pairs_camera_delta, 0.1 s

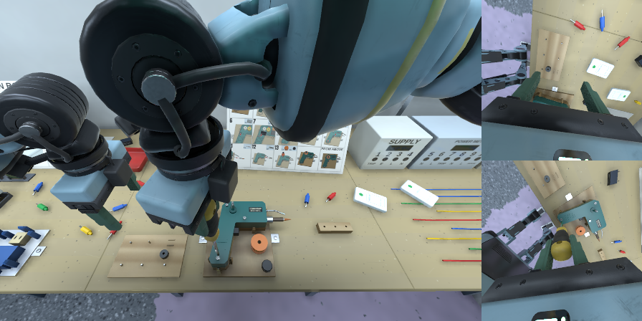R -50 81 266, 0 70 71, 30 -68 67, 31. L -235 87 365, 0 71 71, -1 -71 71, 80. Base. Head 0 45. Camera 498, 0 -71 -71

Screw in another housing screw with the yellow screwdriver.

R: position x=+0 y=+1 z=-1 rotation rx=+0.0 ry=-19.1 rz=-19.1 grip=-31 | L: position x=+0 y=+0 z=+0 | base forward=+0 left=+0 turn_left=+0.0 | head pan=+0.0 tilt=-0.1
